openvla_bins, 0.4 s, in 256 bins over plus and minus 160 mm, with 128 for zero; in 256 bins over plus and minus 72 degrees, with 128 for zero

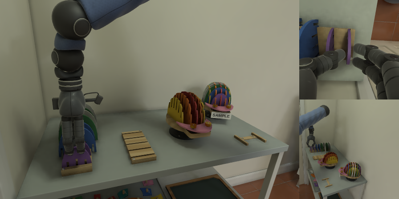R -225 140 555, -4 96 28, 32 28 -91, 14, tips 0 -19 176, 15 17 178, -15 17 178. Camera 1216, 5 -95 -32

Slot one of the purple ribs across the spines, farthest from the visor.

128 128 128 128 128 128 7 128 132 128 128 123 128 128 124 128
